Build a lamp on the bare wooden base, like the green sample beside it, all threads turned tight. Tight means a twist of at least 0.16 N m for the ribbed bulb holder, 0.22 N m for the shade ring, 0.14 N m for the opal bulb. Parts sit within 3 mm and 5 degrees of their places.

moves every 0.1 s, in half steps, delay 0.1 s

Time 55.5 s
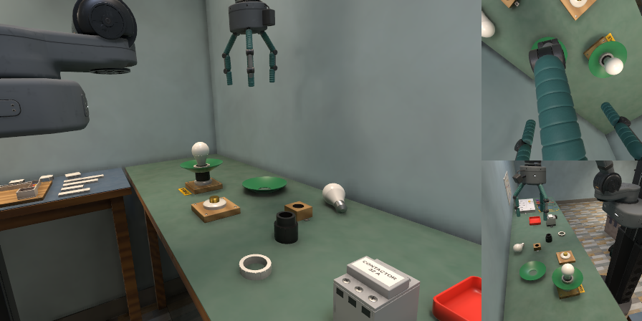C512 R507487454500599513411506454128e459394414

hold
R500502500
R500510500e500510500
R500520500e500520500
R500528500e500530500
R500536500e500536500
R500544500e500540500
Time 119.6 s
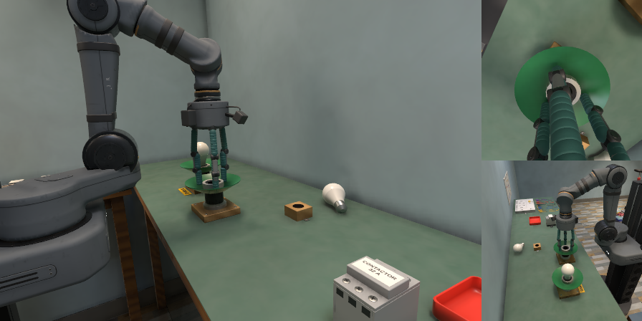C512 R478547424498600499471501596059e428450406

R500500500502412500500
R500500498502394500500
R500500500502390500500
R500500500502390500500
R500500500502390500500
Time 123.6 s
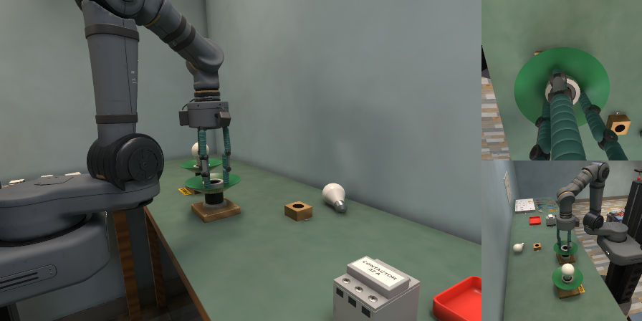C512 R478547424498600499549501587052e445450381

R500502500498610500500
R500500500498610500500
R500500500498612500500e481500520
R500502500496610499500
R500502500496610499500
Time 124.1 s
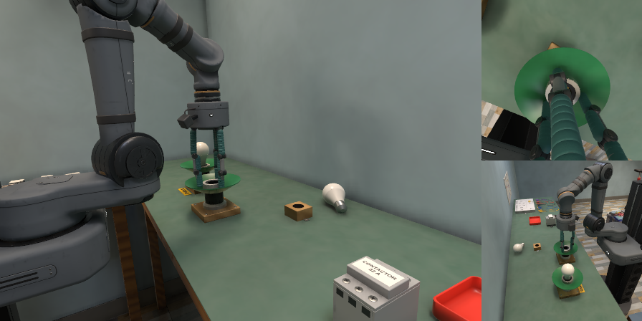C512 R478547424499600500600501502052e441450385

R500500500496610499500
R500500500498612500500
R500500500498610500500
R500500500496610499500
R500500500496610499500
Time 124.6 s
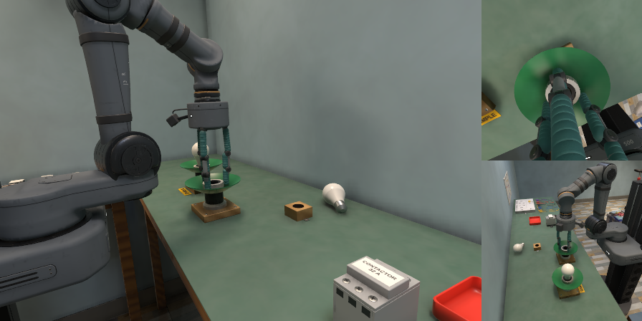C512 R478547424499600500552501414052e437450390

R500500500498610500500
R500500500498610500500
R500500500498610500500
R500500500496610499500
R500500500496610501500
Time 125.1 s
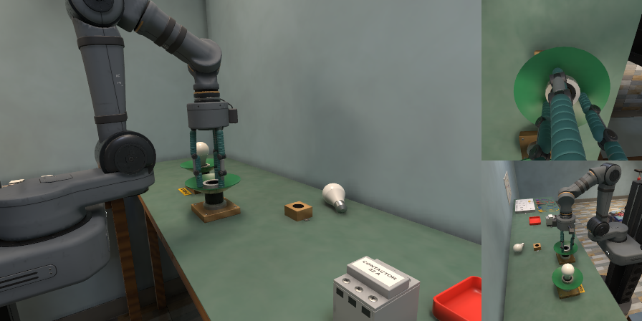C512 R478547424499600500452499412052e433450395

R500500500498610500500
R500500500498610500500
R500500500498610500500
R500500500498610500500
R500500500496608499500
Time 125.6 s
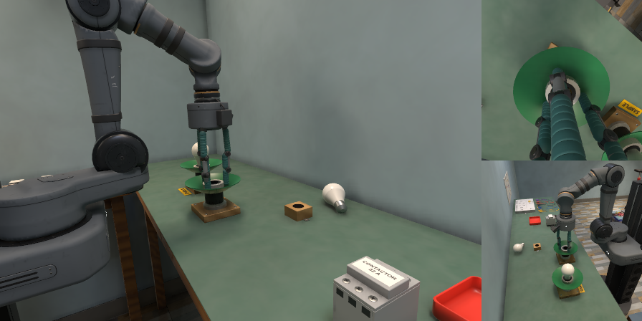C512 R478547424499600500400499497052e430450401

R500500500496610499500
R500500498498610500500
R500500498498610500500
R500500498496608499500
R500500498496602499500
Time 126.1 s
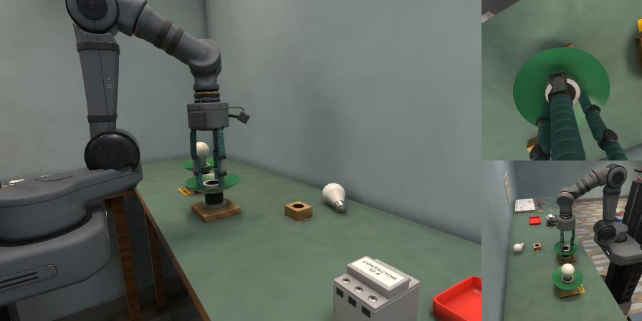C512 R478547424499600500447499585052e427450406

R500500498496564501500
R500500498498522501500
hold
hold
R500500498498500500510
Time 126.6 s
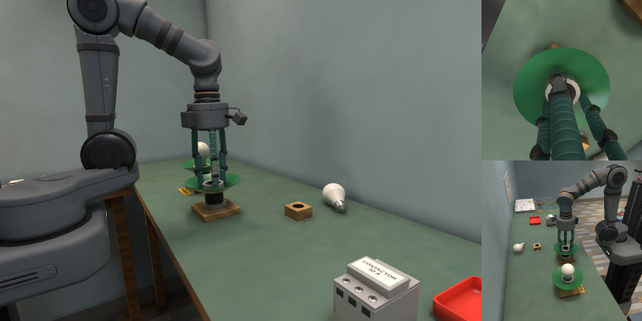C512 R478547424499600500473500596052e427450407

R500500498498500500508
hold
hold
R500500502500474502500
R500500502501430502500
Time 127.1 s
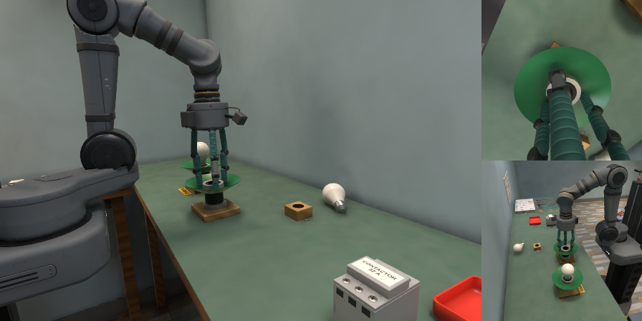C512 R478547424499600499466501594060e428450407

R500500500502400500500
R500500500502390500500
R500500500501390502500
R500500500501388502500
R500500500502390500500
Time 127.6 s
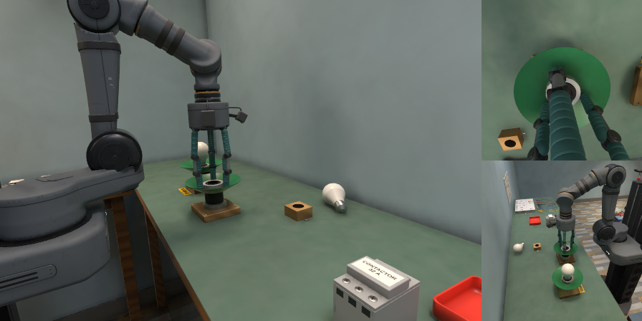C512 R478547424498600499403499522060e429450403

R500500500502390500500
R500500500501390502500
R500500500501390502500
R500500500502390500500
R500500500502390500500
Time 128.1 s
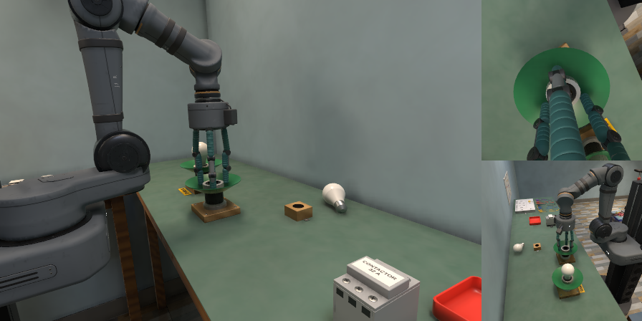C512 R478547424499600499432498427060e431450398

R500500500501392502500
R500500500501390502500
R500500500501390502500
R500500500501390502500
R500500502501390502500
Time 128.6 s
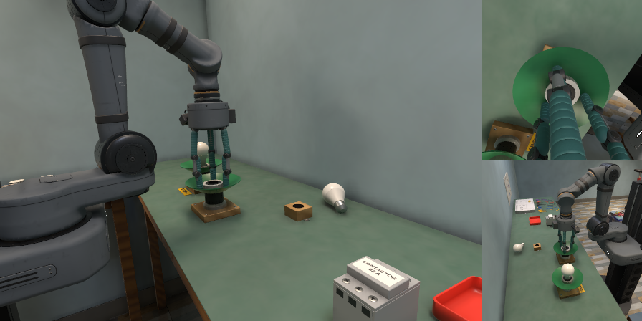C512 R478547424499600498528499404060e435450393

R500500502503390503500
R500500500504390501500
R500500498502390500500
R500500500502390500500
R502500500501390502500
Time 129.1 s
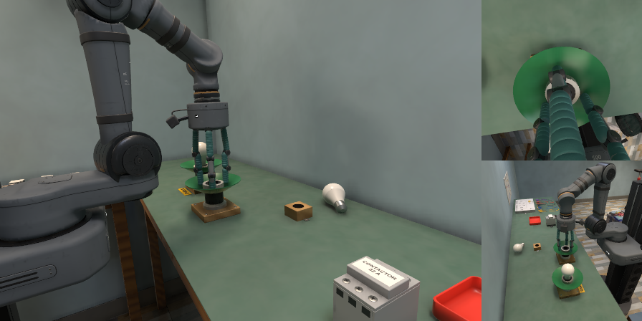C512 R478547424499600499597501476060e439450387

R500500500501390502500
R500500500502390500500
R500498500502390500500
R500498500502390500500
R500500500502390500500
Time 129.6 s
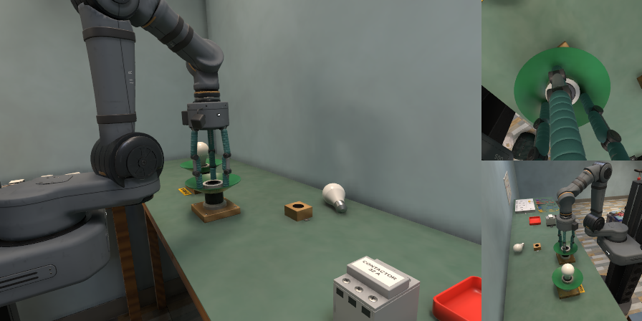C512 R478547424499600499570501572060e444450383

R500500500502390500500
R500500500500414500500
R500500500500460500500
hold
R500500500500500500500
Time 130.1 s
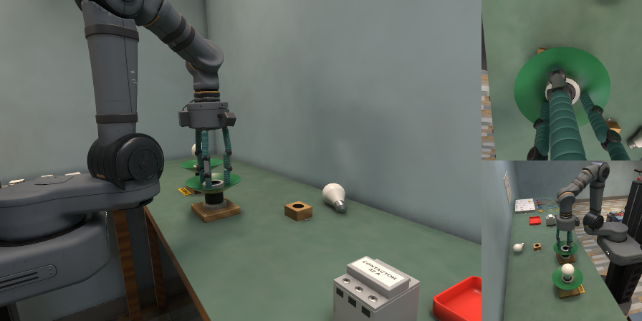C512 R478547424499600499517501599060e446450381

R500500500500500500488
hold
hold
hold
hold
hold
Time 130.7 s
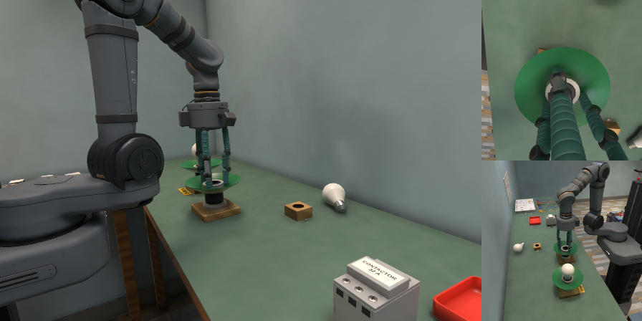C512 R478547424499600499517501599053e446450381

R500500500500524500500
R500500500500566500500
R500500500498596500500
R500502500498604500500
R500502500498606500500
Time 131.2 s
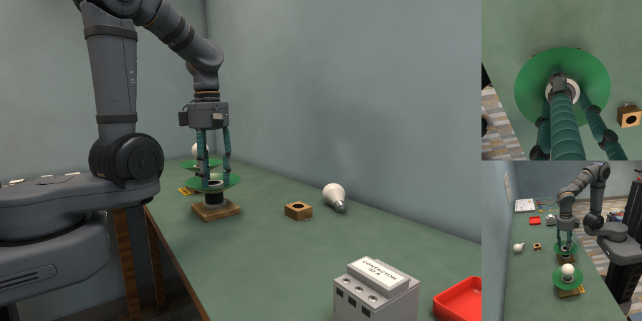C512 R478547424499600500564501577053e444450383

R500502500498604500500
R500502500498606500500
R500502500496606501500e482502522
R500502500496606501500
R500502500496606499500
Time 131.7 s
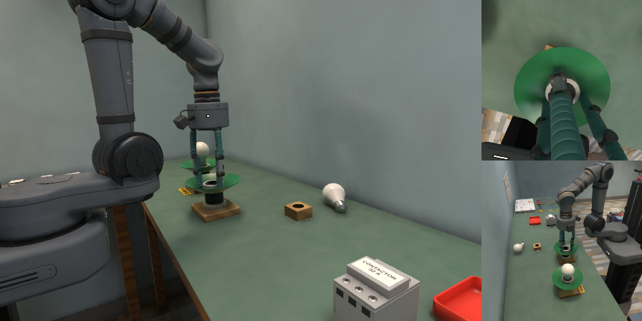C512 R478547424498600500599502488053e439450387

R500500500498606500500
R500500500496604499500
R500500500496604499500
R500500500496604499500
R500500500498598501500
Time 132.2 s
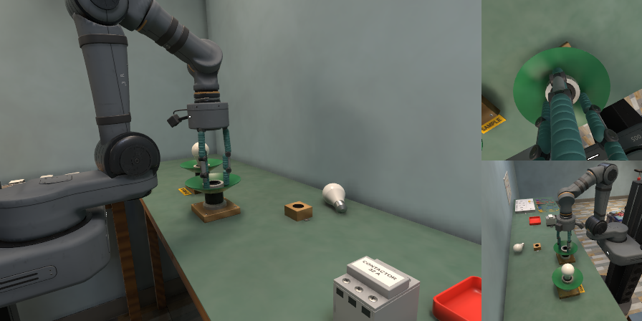C512 R478547424499600500535500406053e435450391

R500500500498586501500
R500500500498580501500
R500500500498578501500
R500500500498578500500
R500500500499578498500
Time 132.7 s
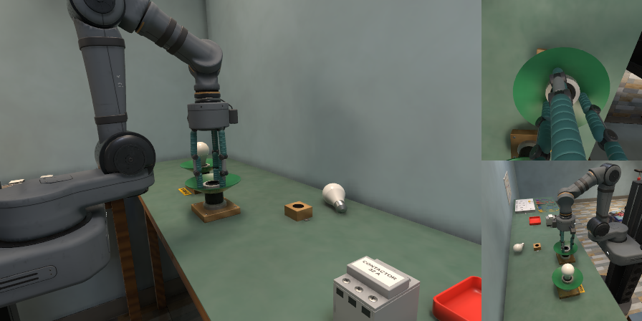C512 R478547424498600499468499405052e433450396

R500500500498566500500
R500500500500542500500
R500500500500522500500
hold
hold
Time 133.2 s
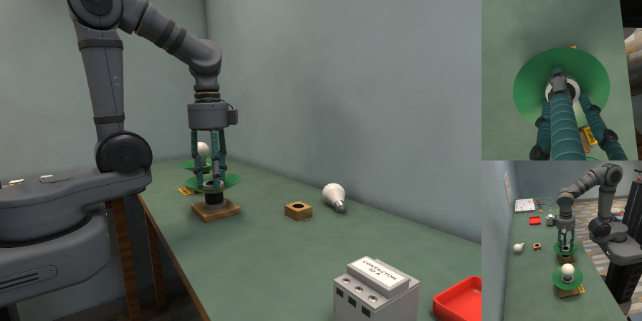C512 R478547424499600499435499424052e432450398

R500500498500504500500
R500500498500506500500
hold
hold
R500500500500502500510
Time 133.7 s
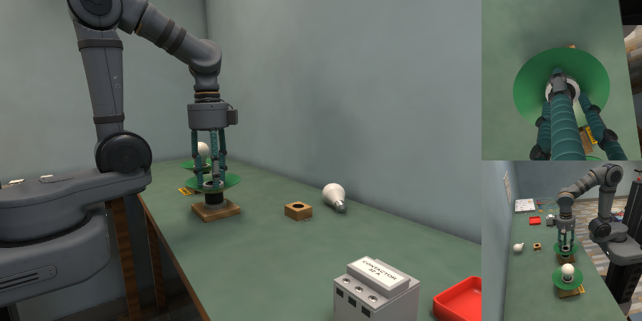C512 R478547424499600500433499426052e432450398

R500500500500502500508
hold
hold
R500498500498498500500
R500488498500490500500
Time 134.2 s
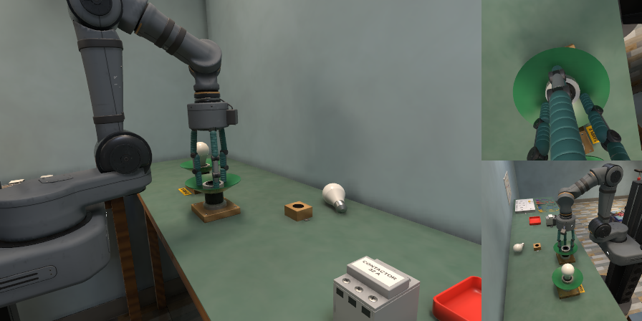C512 R478547424499600499433499426060e431450398

R502478500500480500500
R510470502497472497500
R516470504493466496507
R525478506491464496500
R533488506489464495500
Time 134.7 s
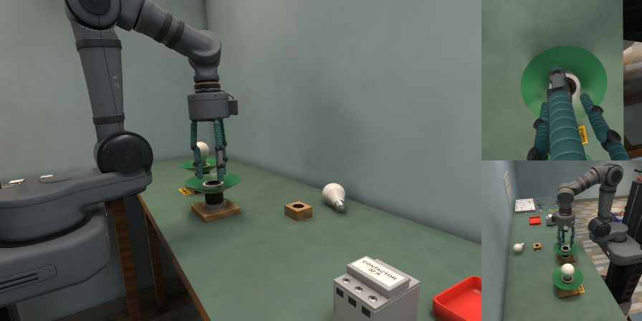C512 R480541424501600496452497412061e432450397

R539492508489464495500
R539494510489464495500
R541498508489466495500
R541498508486466497500
R543498509486464497500
